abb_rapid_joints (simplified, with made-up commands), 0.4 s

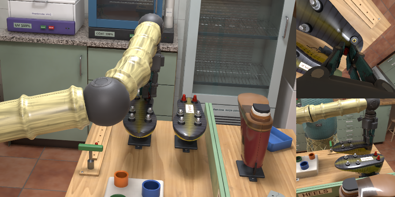R joints 101 -4 96 78 -81 -97 -118, 667 323 180, 0 1 -100, -36 93 0, 17. Torso joints 475. Camera 685 -1071 763, -1 92 -40, 100 3 5
MoveAbsJ [100.9,-4.4,96.1,77.8,-80.6,-97.0,-117.6], v10, fine, tool0;
g_MoveTo 16.6;
Set_torso [474.7];

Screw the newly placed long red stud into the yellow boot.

MoveAbsJ [99.9,-4.5,97.4,77.7,-81.7,-98.1,-146.4], v20, fine, tool0;
g_MoveTo 6.7;
